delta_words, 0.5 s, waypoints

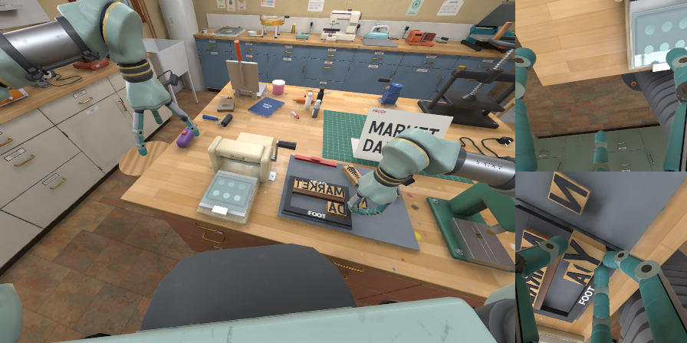R 314 476 267, 0 100 1, -30 1 -95, 30, tips 0 -49 146, 9 5 148, -9 6 146. L -261 296 406, 0 100 0, 100 0 9, 142, tips 0 82 147, 71 -41 147, -71 -41 147. Base. Camera 560, 0 75 66, 100 0 0

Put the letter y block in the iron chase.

R left 100 down 6 away 14 ccw 2 tipleft 1 close 15t500506499i500495499m500497499 L near 1 tipaway 0 B500500500
